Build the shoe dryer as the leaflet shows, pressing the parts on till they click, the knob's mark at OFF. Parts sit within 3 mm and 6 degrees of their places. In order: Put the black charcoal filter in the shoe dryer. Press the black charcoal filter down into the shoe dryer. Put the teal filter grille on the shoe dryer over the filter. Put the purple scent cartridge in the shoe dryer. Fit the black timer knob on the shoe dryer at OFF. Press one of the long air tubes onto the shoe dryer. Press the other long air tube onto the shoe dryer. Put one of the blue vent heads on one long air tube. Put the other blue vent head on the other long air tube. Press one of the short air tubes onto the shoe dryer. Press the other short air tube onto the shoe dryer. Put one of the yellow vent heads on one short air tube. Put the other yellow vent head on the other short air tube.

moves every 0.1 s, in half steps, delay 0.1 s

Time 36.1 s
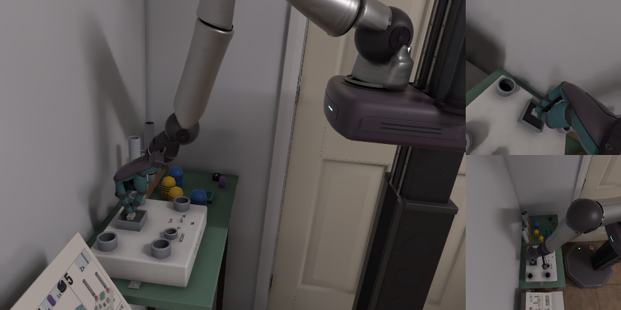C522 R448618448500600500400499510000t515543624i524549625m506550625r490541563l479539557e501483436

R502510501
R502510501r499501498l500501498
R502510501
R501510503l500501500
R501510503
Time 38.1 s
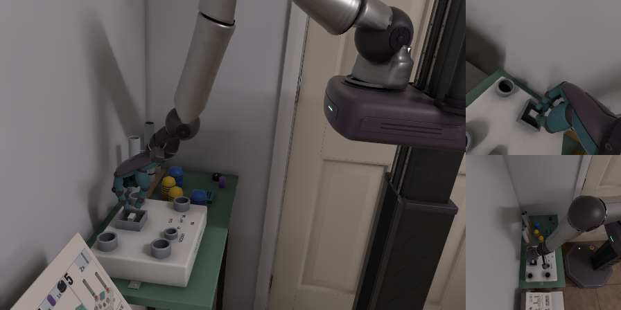C522 R449614448500600500400500510015t515531624i524560626m506563625r490540565l479539558e502480436

Rr500500501
Rl500500501
hold
hold
R514502525t500499500i500501500m500501500
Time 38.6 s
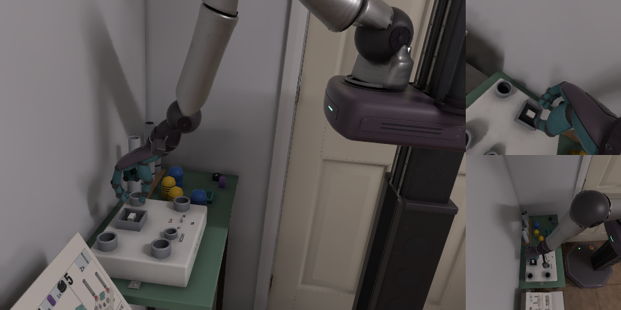C522 R449611448500600500400500510026t515526624i523568625m506567625r490540566l479539559e503476437

R529504549
R548508578e487500559
R559512594
R567514606
R571514612
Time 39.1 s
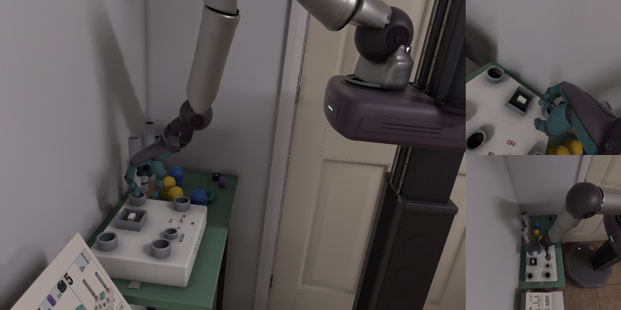C522 R456613460500600501400500510027t515526624i523568625m506568625r490540566l479539560e501476445

R573514615
R573514615
R573516615
R573516615
R571514614e508520599
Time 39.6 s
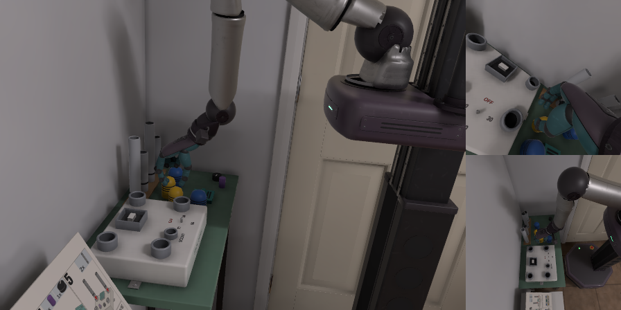C522 R470616483500600501400500510027t515526624i523568625m506568625r490540566l479539560e499478465

R571514614e512522599
R570514611e517522598
R566514604498500499500e521522593
R556510589e520520578
R547508569
